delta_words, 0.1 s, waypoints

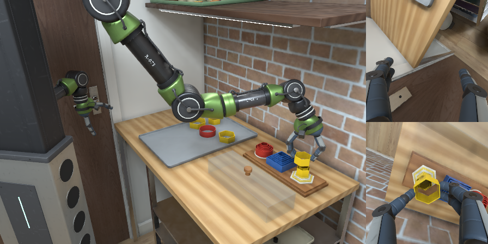R 396 569 892, -1 100 0, -86 -1 51, 46, tips 0 -31 145, 12 32 147, -12 32 147. L -416 582 1289, 38 80 46, -42 60 -68, 126, tips 0 75 145, 12 -74 147, -12 -74 147. Base. Camera 682, -2 43 90, 100 4 0

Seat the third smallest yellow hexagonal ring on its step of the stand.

R right 5 down 10 near 6 tipaway 0 close 15t500508499i500494499m500493499 L left 1 tipaway 0 B500500500
